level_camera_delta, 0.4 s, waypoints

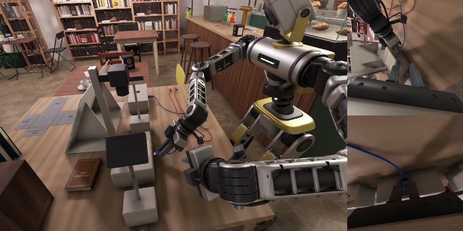R -61 508 484, -63 77 -10, 16 0 -99, 16. L 30 401 324, -33 64 69, 28 76 -58, 26. Base. Camera 556, -2 57 82, 100 3 0

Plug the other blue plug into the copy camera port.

R486499497500500500484 L500500500 B500500500
